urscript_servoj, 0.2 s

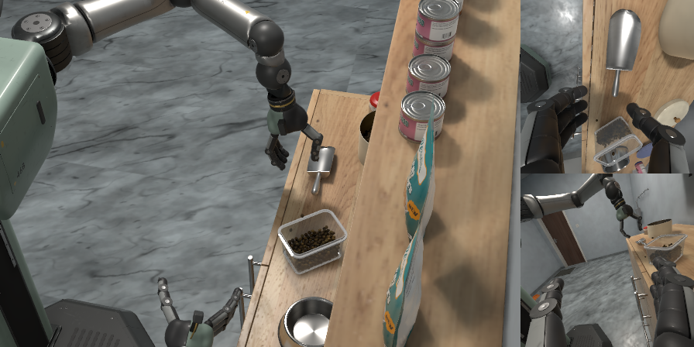R joints 48 56 -62 86 -46 60 135, 512 -139 129, -12 99 -7, 97 10 -23, 126, tips 0 -75 145, 23 74 147, 0 74 147, -23 74 147. L joints 91 52 -90 93 -75 -4 -47, 622 292 106, 26 -12 -96, 97 6 25, 57, tips 0 38 145, 23 -37 146, 0 -37 146, -23 -37 146. Torso joints 730. Camera 906 -1041 1531, -18 65 -74, 97 24 -3
servoj([0.8454, 0.9687, -1.0746, 1.5052, -0.8099, 1.0436, 2.3516]) # right
rq_move(0) # right
set_thumb([0.000, -0.075, 0.145]) # right
set_index([0.023, 0.074, 0.147]) # right
set_middle([0.000, 0.074, 0.147]) # right
set_ring([-0.023, 0.074, 0.147]) # right
servoj([1.5935, 0.9145, -1.5663, 1.6248, -1.3132, -0.0697, -0.8223]) # left
rq_move(139) # left
set_thumb([0.000, 0.038, 0.145]) # left
set_index([0.023, -0.037, 0.146]) # left
set_middle([0.000, -0.037, 0.146]) # left
set_ring([-0.023, -0.037, 0.146]) # left
set_torso([0.730])

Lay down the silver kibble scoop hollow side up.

servoj([0.8453, 0.9670, -1.0720, 1.5031, -0.8142, 1.0426, 2.3505]) # right
servoj([1.7045, 0.9543, -1.6565, 1.7268, -1.3119, -0.0179, -0.7477]) # left
rq_move(134) # left
set_thumb([0.000, 0.040, 0.145]) # left
set_index([0.023, -0.038, 0.146]) # left
set_middle([0.000, -0.038, 0.146]) # left
set_ring([-0.023, -0.038, 0.146]) # left
